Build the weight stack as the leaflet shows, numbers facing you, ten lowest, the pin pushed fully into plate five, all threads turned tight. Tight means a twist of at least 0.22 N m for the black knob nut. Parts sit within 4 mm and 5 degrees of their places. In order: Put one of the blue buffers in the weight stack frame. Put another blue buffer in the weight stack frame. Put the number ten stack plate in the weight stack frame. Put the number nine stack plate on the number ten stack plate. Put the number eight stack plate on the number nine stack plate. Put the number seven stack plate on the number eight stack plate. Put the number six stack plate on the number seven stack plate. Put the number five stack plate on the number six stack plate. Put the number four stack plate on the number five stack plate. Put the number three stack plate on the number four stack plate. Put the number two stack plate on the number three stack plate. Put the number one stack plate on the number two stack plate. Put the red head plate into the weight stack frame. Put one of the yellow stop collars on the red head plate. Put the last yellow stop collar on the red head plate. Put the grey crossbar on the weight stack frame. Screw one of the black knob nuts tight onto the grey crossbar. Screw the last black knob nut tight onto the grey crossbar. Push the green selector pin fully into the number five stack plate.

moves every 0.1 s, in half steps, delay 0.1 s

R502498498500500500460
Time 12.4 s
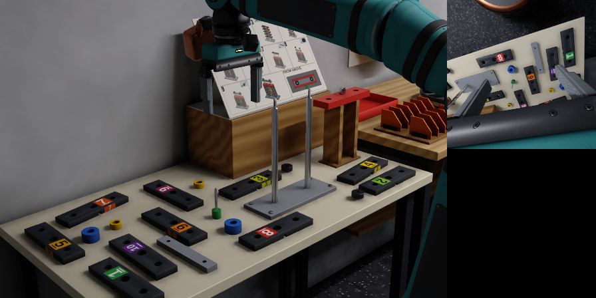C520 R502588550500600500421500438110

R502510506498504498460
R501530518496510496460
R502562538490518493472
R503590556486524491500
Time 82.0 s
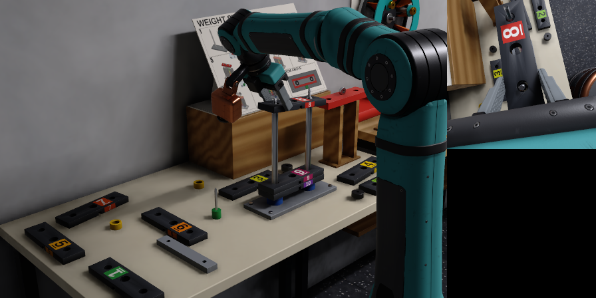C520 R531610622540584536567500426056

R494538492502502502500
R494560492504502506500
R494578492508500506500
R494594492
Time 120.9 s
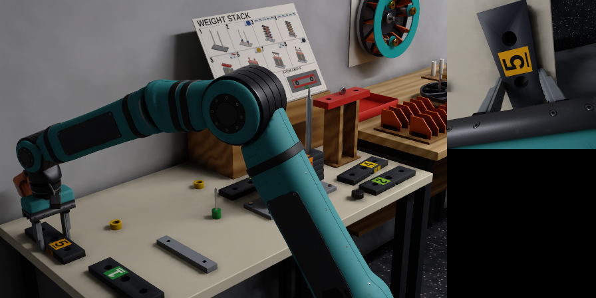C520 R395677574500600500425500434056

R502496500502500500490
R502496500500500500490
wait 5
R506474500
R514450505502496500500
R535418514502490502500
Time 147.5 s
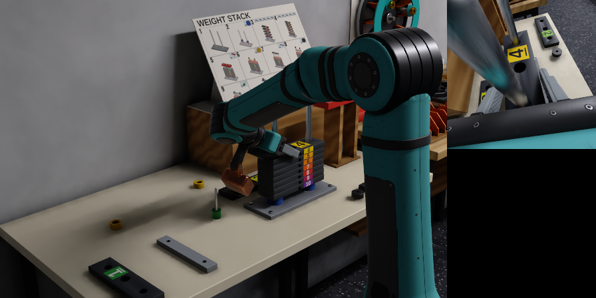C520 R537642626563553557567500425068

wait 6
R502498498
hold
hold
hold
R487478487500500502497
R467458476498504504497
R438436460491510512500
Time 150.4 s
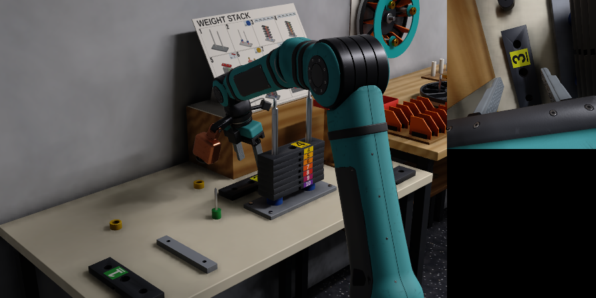C520 R514659651520596519568500427065

R500502498
R500526498
R500552498
R500574498
R500578496
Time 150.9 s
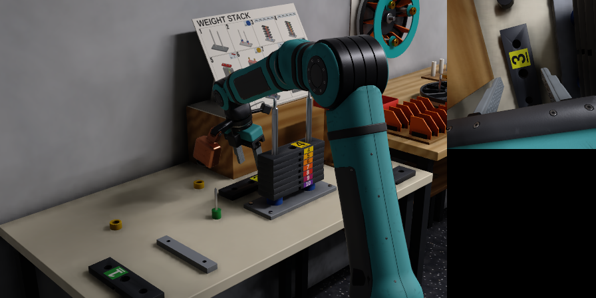C520 R514663651520596519568500427065

R500564496
R498546496
R498524498
hold
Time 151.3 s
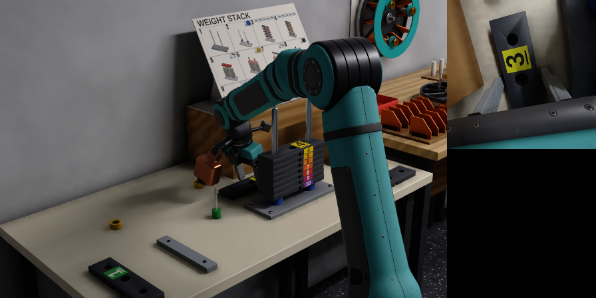C520 R514675651520596519568500427065

hold
R500496498500500500460
R500496498500500500460
R500496498500500500460
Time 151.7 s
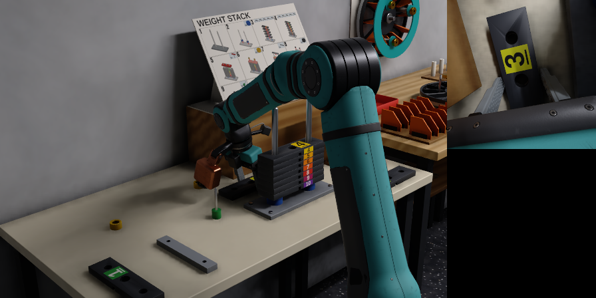C520 R514677651520596519568500427056

R500496498500500500490
R500496498500500500490
R500496498500500500490
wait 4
R500474498
R502448498500502500500
R504410494500504502500
R506382492500506504500
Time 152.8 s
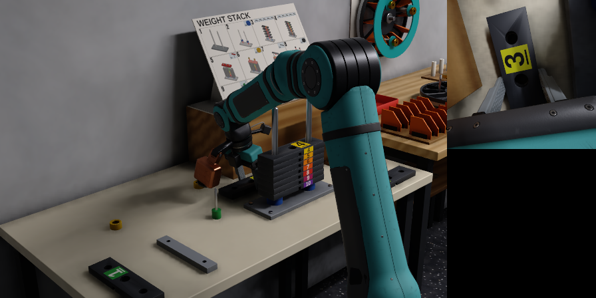C520 R514675651520596518568499427056

R507354488498506504500
R509344488496508506500
R509336488496510506500
R511338489496510506500
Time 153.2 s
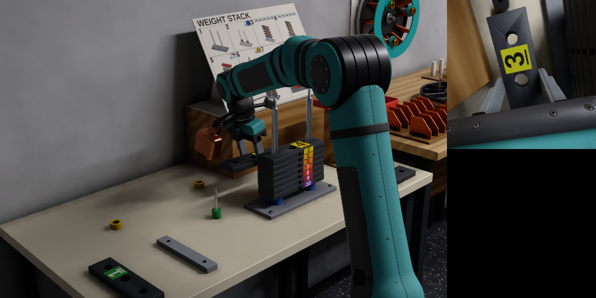C520 R516654650518597515565500424056

R511338491498510506500
R513338489498510506500
R515338487498510506500
R519340483498508504500
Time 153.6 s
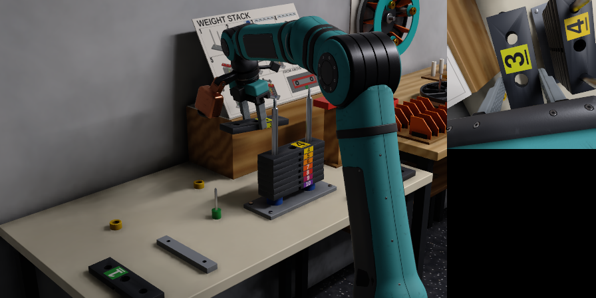C520 R518628648515598511560500420056

R534346474
R550358461502500498500
R567378448506494492500
R578406438509490490500
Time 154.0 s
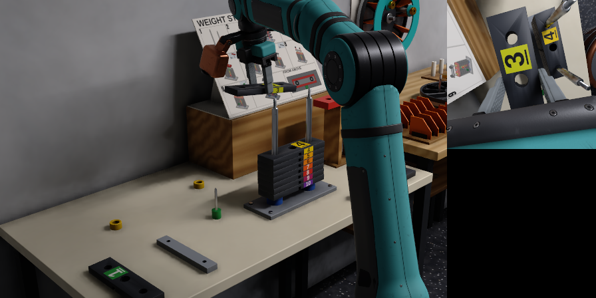C520 R523603645514599510558500418056

R580452433509486488500
R576496430509484488500
R557530445507488490500
R534540464504492494500
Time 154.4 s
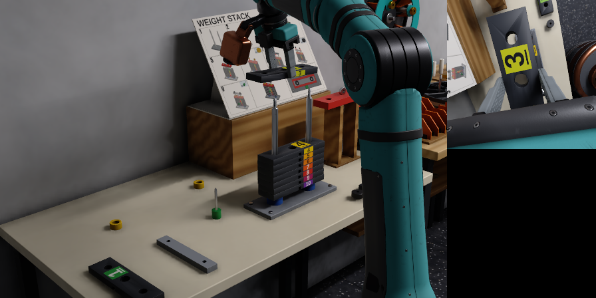C520 R536594634518597516564501423056

R513530483
hold
R500496494
hold
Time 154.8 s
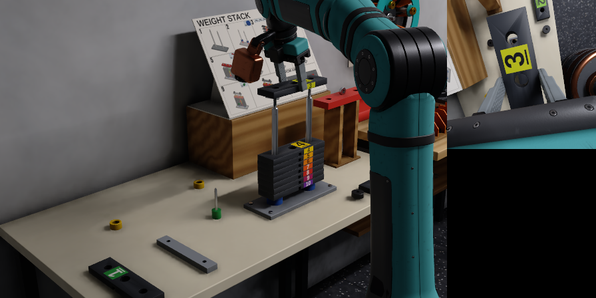C520 R541601630520596518566500425056

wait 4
R498488496
hold
hold
R498490496
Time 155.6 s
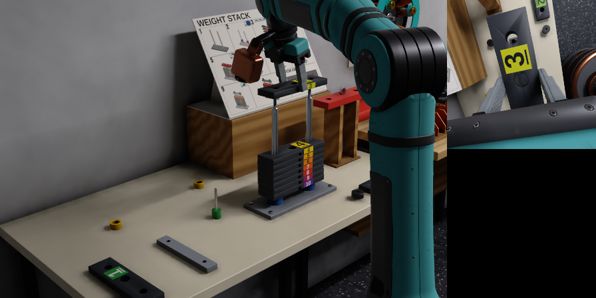C520 R541601630520596518566500425056

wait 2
R498506496
R498520496
R496528496
R494522494
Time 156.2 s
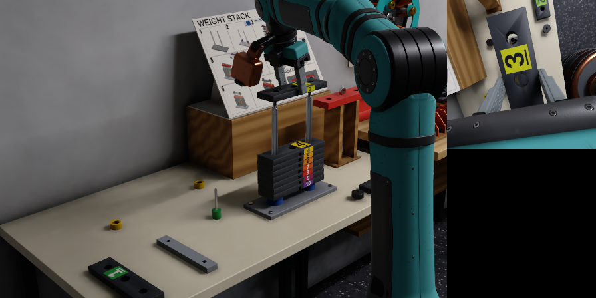C520 R541604630520596518566500425056

R492514492
R493510490
R494510492
R496508494
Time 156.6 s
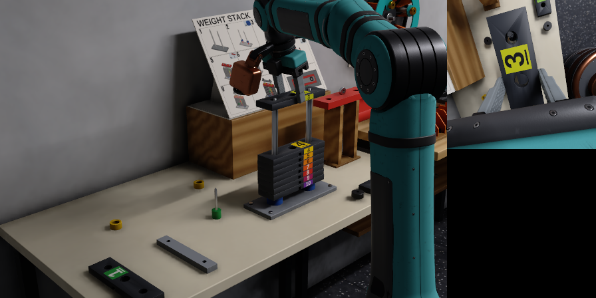C520 R540608629520596518566500425056

hold
R498500496
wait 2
R496506494511500487512
R494504492524500473500
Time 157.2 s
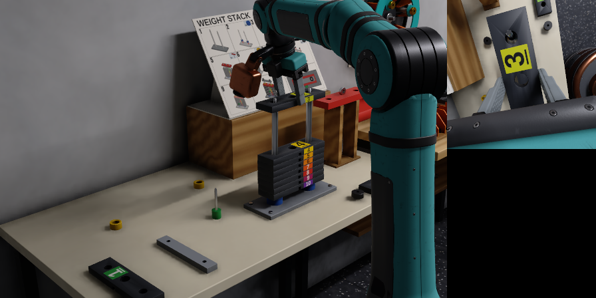C520 R540609629520596518566500425056

R493502490537500458500
R493492490545500451500
R491490489549500445500
R489488489549498445500
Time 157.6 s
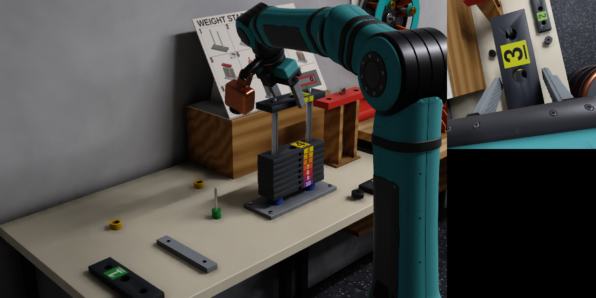C520 R539610628539585534566500425068

R489488489543498450500
R490488491536498460500
R494490494523500475500
R496492496511500489460
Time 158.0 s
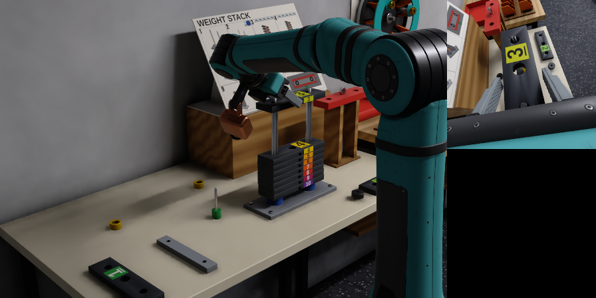C520 R537608626561558554567500425068

R500496498502500498460
R500498498500500500460
R500498498500500500490
R502496498500500500490
R504496500500500500490
R508494504
hold
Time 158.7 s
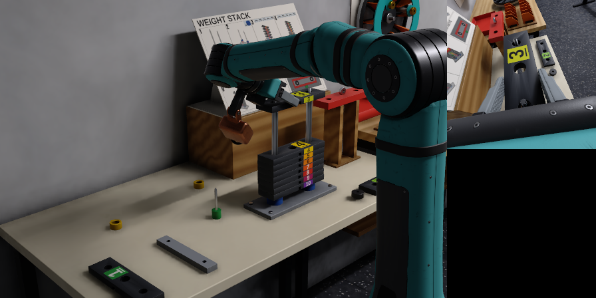C520 R536608626563553557567500425056

R508492502
hold
R502488496
hold
